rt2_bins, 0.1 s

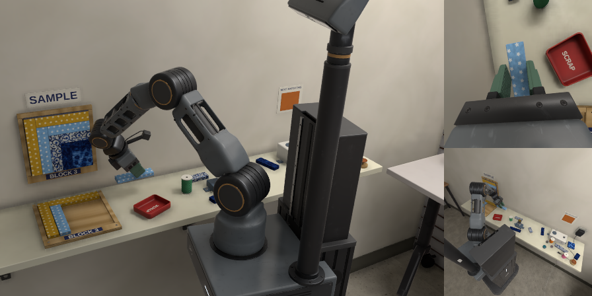R 276 -419 979, -54 -21 -82, -23 97 -9, 30. Base. Camera 434 944 1697, -29 -86 -42, -95 30 4

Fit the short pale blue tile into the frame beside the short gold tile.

0 147 133 126 127 128 127 184 128 128 128
